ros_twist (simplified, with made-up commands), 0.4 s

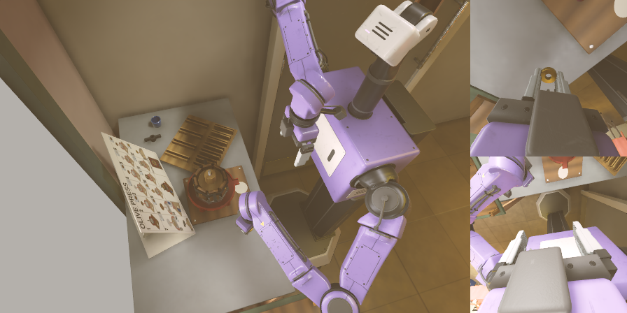R 259 40 432, 0 0 -100, 0 -100 0, 94. L 388 121 79, 0 0 -100, -87 -49 0, 30. Base. Camera 541 406 1085, -16 -49 -86, -96 28 2

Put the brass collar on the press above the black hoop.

right_twist: {linear: {x: 0.000, y: 0.000, z: 0.000}, angular: {x: 0.00, y: 0.00, z: 0.00}}
right_gripper: {position: 0.094}
left_twist: {linear: {x: 0.033, y: -0.153, z: 0.177}, angular: {x: 0.00, y: 0.00, z: 0.00}}
left_gripper: {position: 0.020}
cmd_vel: {linear: {x: 0.000, y: 0.000}, angular: {z: 0.000}}
